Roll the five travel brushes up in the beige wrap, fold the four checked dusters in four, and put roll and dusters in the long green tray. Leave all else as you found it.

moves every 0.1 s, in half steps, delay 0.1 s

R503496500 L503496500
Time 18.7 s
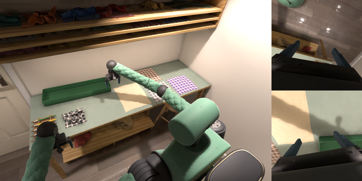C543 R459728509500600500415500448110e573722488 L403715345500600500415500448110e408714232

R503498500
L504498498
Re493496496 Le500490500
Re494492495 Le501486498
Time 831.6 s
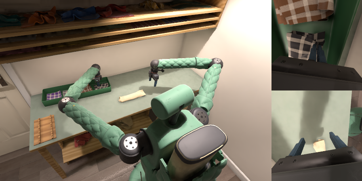C543 R553734528500600500543500410084e677664509 L415761543500600501483499599005e391699418

hold
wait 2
L501490496
L502478494
L504468495e508486509
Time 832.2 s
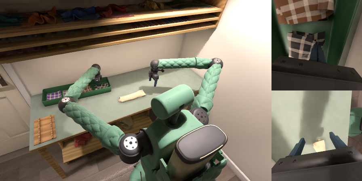C543 R553734528500600500543500410084e677664509 L415760543500600500483500599002e391698418

L505462494
L507458492
L508458491502498501500
L510458488502496501500
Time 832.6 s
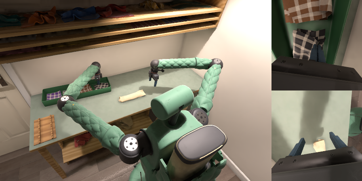C543 R553734528500600500543500410084e677665509 L416753542500600501483499599002e391694417

L512456486503496500500
L512454486503498500500
L512452486504498501500
L515450486506496502500e502480501
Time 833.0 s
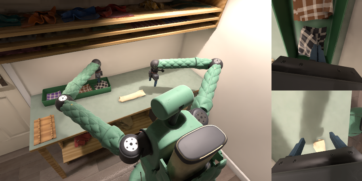C543 R553734528500600500543500410084e677665509 L419744540499600502481497598002e389691415

L514448483506494502500e500480497
L513442482507494504500e498482493
L513444482509494502500e498482493
L513450485509494502500
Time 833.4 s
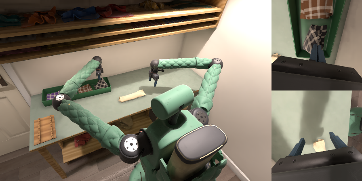C543 R553734528500600500543500410084e677664509 L422732537496600507477492597002e388685411

R498496499 L510456488507494504500
L505474491506496502500
hold
hold
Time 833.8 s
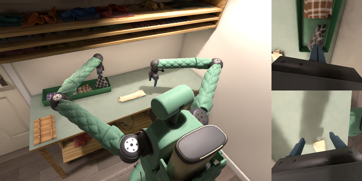C543 R553734528500600500543500410084e677664509 L424724535494599513474486595002e387681408

hold
hold
L500496497
hold
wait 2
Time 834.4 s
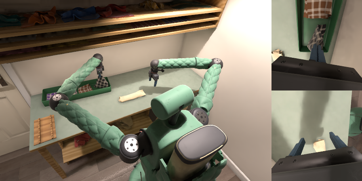C543 R553734528500600500543500410084e677664509 L424724535494599513474486595002e386681408

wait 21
L502480491507498504500
L506464484513496506500
L508452478516498506500
L511450475518498507500
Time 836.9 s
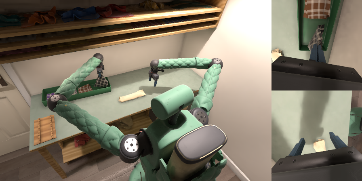C543 R553734528500600500543500410084e677664509 L425719533491598519472479594002e385680405

L511452475518496507500e493482478
R497498497500500500496 L512454474516496506500
R492496493499500504500 L512456468516498506500
R485492487496500507492 L510460464518498507500
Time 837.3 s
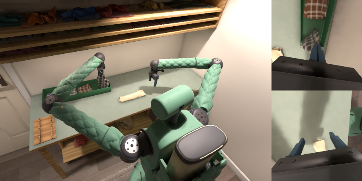C543 R552734528500600500543500410084e677664509 L427709527485594531472466590002e382675398

R476488479495500509500 L508462457519496508500
R465486473495500509488 L508464451519496508500
R456486468497500510500e470492514 L504466446520496507500
R452486464497500510497e466492515 L502468446519498506500
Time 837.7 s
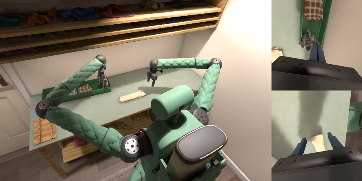C543 R546732523493600496544500410072e675665510 L429701518478587544472451583002e378674387

R452486464495500509500e464496517 L500470445516498506500
R455490469494500510500e467500517 L502472449515496505500
R475494484496500507500 L502482470
R492496493 L502492489
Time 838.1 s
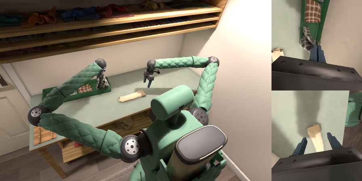C543 R536730517486599493543500410069e670663513 L429695507474580554472441575002e375674375

R501498498
hold
L501496498502500501500
hold
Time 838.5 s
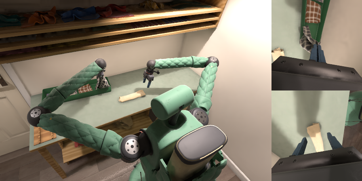C543 R536730517486599493543500410069e669663513 L429695507474580553472441576002e374673374

hold
R503496497
hold
hold
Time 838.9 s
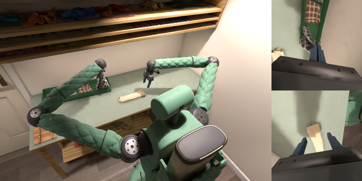C543 R536730517486599493543500410069e669663513 L429695507474580554473440575002e374673374

hold
R479496485496500507497 L499486473503498500500
R457494471494500513500 L497474448507496501500
R445490463493500515500e466504515 L494470437508496499500e489500451
R445490463493500515496e464502517 L494474437508496499500e492500448
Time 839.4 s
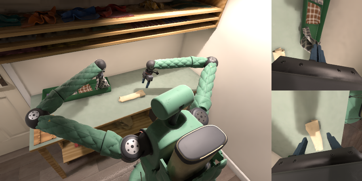C543 R531729514481598490544500410066e667664514 L429693501473579555472438573002e373674369

R443492465493500515500e463508518 L492476438507496501500
R443494465491500516500e463512518 L492476438507496501500
R443494465493500518500e464510517 L491478440507496501500
R442494463493500518497e460512519 L493478441507498501500
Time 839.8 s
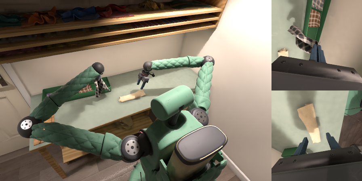C543 R518728506470594485543499410062e661664517 L427688488471575559470434569002e371674356

R442494463491500516500e457516519 L494482442506498500500
R438496462491500516500e453516521 L494484439
R435498462493500518500e449514520 L495486441
R433498461493500518500 L495486441
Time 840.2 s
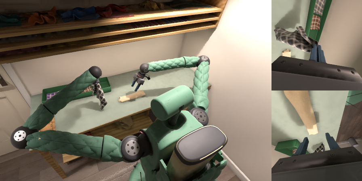C543 R505727498459589480544499410059e652665521 L425684475470573562468431566002e370676342

R435498462491500516500 L495488441
R439498464491500516497e450522518 L496488446
R446498467493500518500e459522515 L498490453
R457496474493500518500e468524512 L498490462
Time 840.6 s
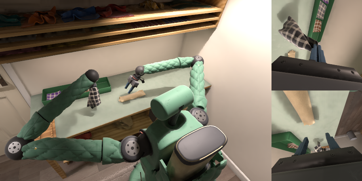C543 R490728490449582475544499410059e642668524 L423682462470573562468431566002e370678330

R478496486 L503494479
L504496493
R503498500499500502500
hold
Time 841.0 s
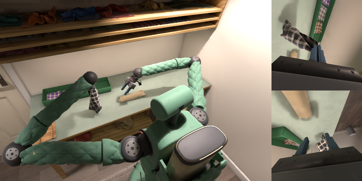C543 R483727487443577472544500410056e638670526 L423681457470573562468432566002e370680325

hold
hold
hold
hold
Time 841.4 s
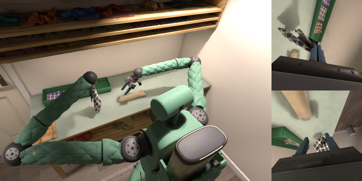C543 R483728487443577472544500410056e638670526 L422682457470573561468432566002e370680325

R504498501 L507494501
hold
hold
hold
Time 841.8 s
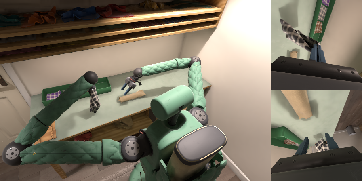C543 R483728487443577472544500410056e638671526 L423681457470573561468432566002e370679326

hold
hold
hold
hold
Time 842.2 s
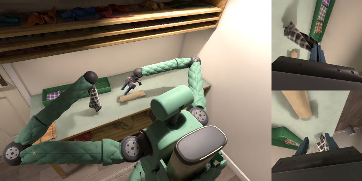C543 R483728487443577472544500410056e638671526 L423681457470573561468432566002e370679326

hold
hold
hold
hold
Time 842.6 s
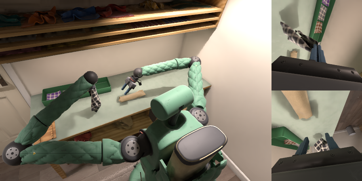C543 R484728487443577472544500410056e638671526 L423681457470573561468432566002e370679326

hold
hold
hold
hold
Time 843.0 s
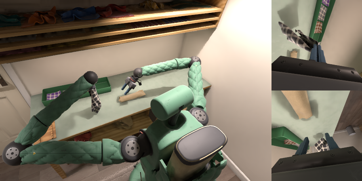C543 R483728487443577472544500410056e638671526 L423681457470573561468432566002e370679326

hold
hold
hold
hold
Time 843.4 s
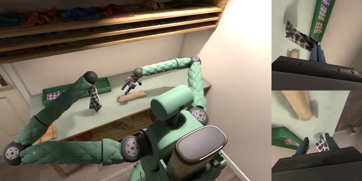C543 R483728487443577472544500410056e638671526 L423681457470573561468432566002e370679326

hold
hold
hold
hold
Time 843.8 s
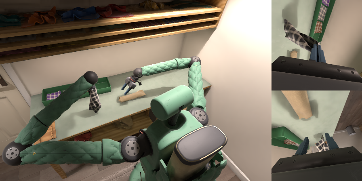C543 R483728487443577472544500410056e638671526 L423681457470573561468432566002e370679326

hold
hold
hold
hold
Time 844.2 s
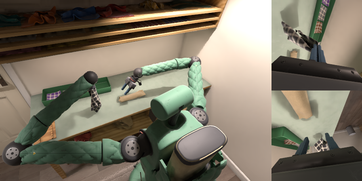C543 R483728487443577472544500410056e638671526 L423681457470573561468432566002e370679326

hold
hold
hold
hold
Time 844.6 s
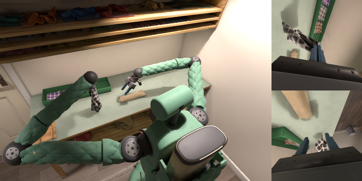C543 R483728487443577472544500410056e638671526 L423681457470573561468432566002e370679326

hold
hold
hold
hold
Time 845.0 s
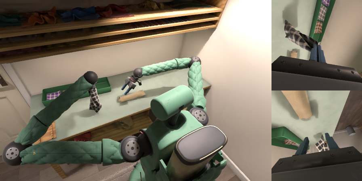C543 R483728487443577472544500410056e638671526 L423681457470573561468432566002e370679326

hold
hold
hold
hold
